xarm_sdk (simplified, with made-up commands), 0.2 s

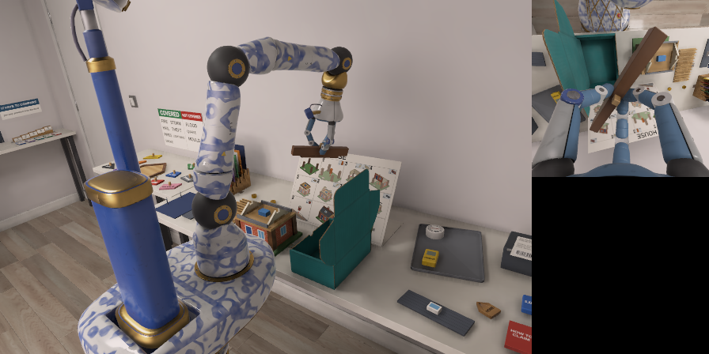R 423 -79 1195, -12 21 -97, 56 82 11, 10, tips 0 -19 146, 7 8 142, -6 8 142. Base. Camera -447 -671 1548, 67 64 -38, 65 -75 -10
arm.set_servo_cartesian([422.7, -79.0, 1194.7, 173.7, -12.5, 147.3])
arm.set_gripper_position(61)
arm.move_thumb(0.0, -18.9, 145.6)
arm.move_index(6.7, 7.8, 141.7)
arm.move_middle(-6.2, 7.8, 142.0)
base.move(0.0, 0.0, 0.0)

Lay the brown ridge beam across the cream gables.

arm.set_servo_cartesian([422.7, -27.5, 1181.0, 178.0, -13.5, 137.6])
arm.set_gripper_position(0)
arm.move_thumb(0.0, -3.2, 137.8)
arm.move_index(-1.6, -1.1, 135.2)
arm.move_middle(2.0, -1.1, 135.5)
base.move(-0.1, -0.2, 0.0)
